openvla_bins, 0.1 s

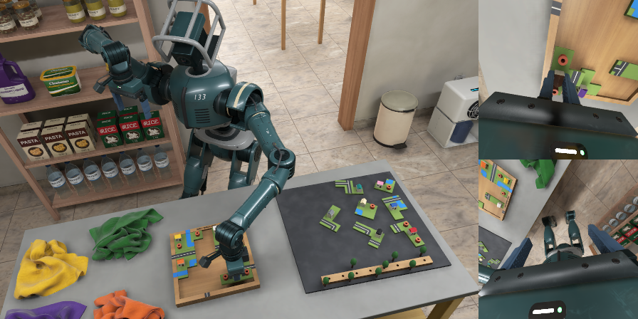R -353 -163 1207, 8 72 69, -87 -29 40, 110. L -10 353 1118, 8 72 69, -20 -66 72, 17. Base. Camera 1090, -8 -72 -69

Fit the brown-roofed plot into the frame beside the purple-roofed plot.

128 128 128 128 128 128 255 128 128 128 128 128 128 0 128 128 128
